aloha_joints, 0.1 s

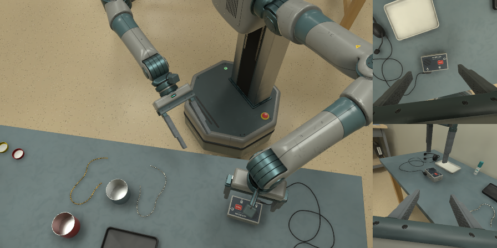R joints 85 -5 -92 87 -94 26 -1, 509 399 122, -4 88 -47, 100 4 0, 82. L joints -15 115 1 90 115 -75 43, 484 657 137, 0 0 -100, 67 -74 0, 124. Torso joints 633. Camera 751 792 1089, -22 -41 -88, -86 51 -2
[-0.262, 2.015, 0.015, 1.570, 2.008, -1.317, 0.747, 0.97, 1.480, -0.088, -1.603, 1.511, -1.644, 0.458, -0.020, 0.64, 0.633]

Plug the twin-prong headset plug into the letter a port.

[-0.261, 2.019, 0.019, 1.564, 2.015, -1.328, 0.744, 0.97, 1.481, -0.089, -1.603, 1.510, -1.645, 0.458, -0.019, 0.64, 0.633]
